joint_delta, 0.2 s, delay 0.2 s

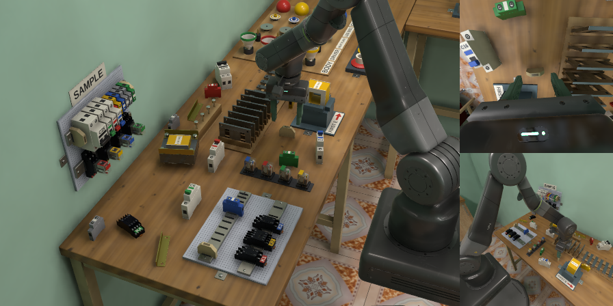R joints 26 44 87 0 48 58, 481 -281 67, 0 0 -100, 99 10 0, 60. Torso joints 465. Base. Camera 62 1037 1058, 32 -71 -63, -92 -39 -3

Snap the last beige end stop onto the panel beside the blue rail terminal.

R503522508503470497500 B500500500
